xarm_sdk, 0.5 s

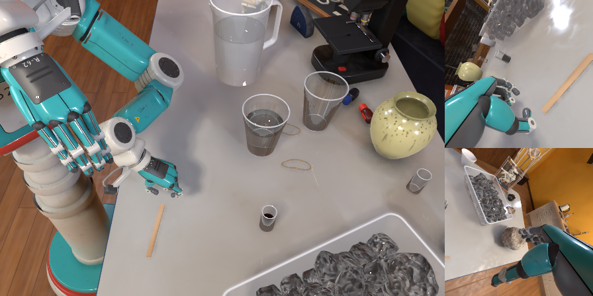R 430 -10 365, 0 0 -100, 100 0 0, 63, tips 10 -8 81, 14 69 82, 3 70 83, -8 70 80, -19 69 68. L 363 107 46, -1 0 -100, -83 -56 0, 14, tips 11 -14 72, 11 -47 73, 4 -28 49, -7 -27 43, -14 -26 39. Camera 696 -82 638, -44 46 -77, 71 70 1
right.set_servo_cartesian([430.2, -10.2, 364.6, -179.9, 0.1, 90.0])
right.set_gripper_position(850)
right.move_thumb(9.8, -7.6, 81.3)
right.move_index(13.9, 69.4, 82.1)
right.move_middle(2.6, 69.8, 82.7)
right.move_ring(-8.3, 70.1, 80.3)
right.move_little(-18.6, 68.6, 67.6)
left.set_servo_cartesian([363.3, 107.3, 45.6, 179.8, 0.3, -56.1])
left.set_gripper_position(194)
left.move_thumb(10.7, -13.6, 72.2)
left.move_index(10.7, -47.5, 72.8)
left.move_middle(3.6, -28.5, 49.3)
left.move_ring(-6.9, -26.6, 43.4)
left.move_little(-14.5, -25.9, 39.0)

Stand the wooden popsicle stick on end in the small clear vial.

right.set_servo_cartesian([430.1, -10.5, 364.6, -179.9, 0.1, 90.0])
left.set_servo_cartesian([366.0, 93.3, 24.4, 180.0, 0.4, -52.9])
left.set_gripper_position(200)
left.move_thumb(11.1, -13.6, 72.4)
left.move_index(10.6, -48.7, 73.0)
left.move_middle(3.6, -28.6, 49.2)
left.move_ring(-6.9, -26.7, 43.2)
left.move_little(-14.2, -25.9, 39.0)
